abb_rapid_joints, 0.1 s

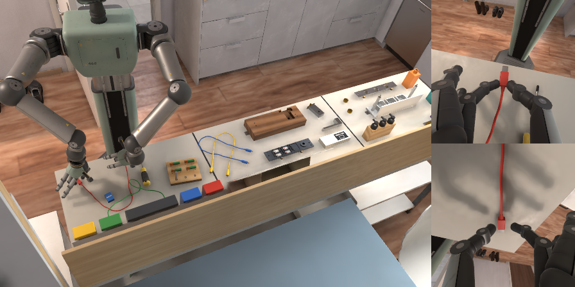R joints 99 20 -130 94 -62 9 -149, 501 -179 41, -10 -14 -98, 66 -75 4, 26, tips 0 -22 145, 23 103 129, 0 21 147, -23 98 133. L joints 87 14 -118 79 -61 44 86, 409 23 57, -62 -27 -74, -36 93 -4, 10, tips 0 15 144, 23 -77 145, 0 -13 146, -23 -77 146. Torso joints 846. Base. Camera 1575 116 1558, -61 19 -77, 20 98 7
T_ROB_R: MoveAbsJ [99.3,19.7,-130.2,94.1,-62.0,9.2,-149.1], vmax, fine, tool0;
T_ROB_R: g_MoveTo 25.7;
T_ROB_R: Set_thumb [0.0,-22.2,144.9];
T_ROB_R: Set_index [23.0,102.8,128.9];
T_ROB_R: Set_middle [0.0,21.2,146.8];
T_ROB_R: Set_ring [-23.0,97.8,133.4];
T_ROB_L: MoveAbsJ [86.7,14.0,-118.5,78.7,-60.9,44.4,86.5], vmax, fine, tool0;
T_ROB_L: g_MoveTo 9.9;
T_ROB_L: Set_thumb [0.0,14.9,144.0];
T_ROB_L: Set_index [23.0,-77.4,145.3];
T_ROB_L: Set_middle [0.0,-12.7,145.9];
T_ROB_L: Set_ring [-23.0,-77.0,145.7];
Set_torso [845.8];
Set_base [0.0,0.0,0.0];

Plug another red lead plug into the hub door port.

T_ROB_R: MoveAbsJ [98.7,19.5,-130.4,93.7,-61.7,8.9,-149.1], vmax, fine, tool0;
T_ROB_R: g_MoveTo 25.5;
T_ROB_R: Set_thumb [0.0,-22.2,145.1];
T_ROB_R: Set_index [23.0,102.6,129.3];
T_ROB_R: Set_middle [0.0,21.1,146.8];
T_ROB_R: Set_ring [-23.0,101.6,129.7];
T_ROB_L: g_MoveTo 0.0;
T_ROB_L: Set_thumb [0.0,0.5,137.8];
T_ROB_L: Set_index [23.0,-77.0,145.9];
T_ROB_L: Set_middle [0.0,10.5,134.7];
T_ROB_L: Set_ring [-23.0,-77.1,145.6];
